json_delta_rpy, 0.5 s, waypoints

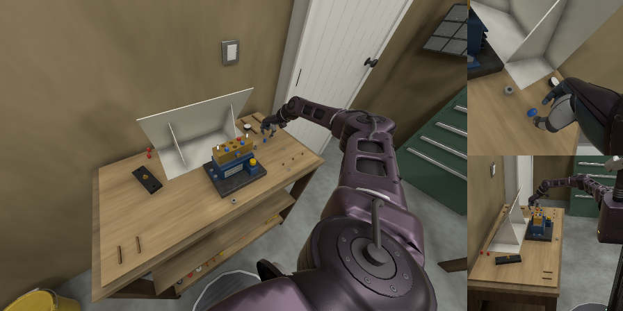R 526 -486 68, 0 0 -100, 96 27 0, 15, tips 13 20 104, 13 59 105, 6 36 62, -8 34 55, -18 33 50. Base. Head -32 47. Camera 118 -46 542, 58 -36 -73, -53 -85 0

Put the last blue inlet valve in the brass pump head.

{"arm": {"position": {"x": 1.1, "y": 1.7, "z": -26.0}, "rotation": {"roll": 0.3, "pitch": -0.1, "yaw": 0.4}, "grip": 0.14, "thumb": {"thumb_x": 0.0, "thumb_y": 2.5, "thumb_z": -0.5}, "index": {"index_x": 0.0, "index_y": -2.6, "index_z": -0.5}, "middle": {"middle_x": 0.0, "middle_y": 0.1, "middle_z": 0.2}, "ring": {"ring_x": 0.0, "ring_y": 1.0, "ring_z": 0.0}, "little": {"little_x": 0.1, "little_y": 0.0, "little_z": -0.5}}, "base": {"forward": -0.2, "left": -0.2, "turn_left": 0.0}}
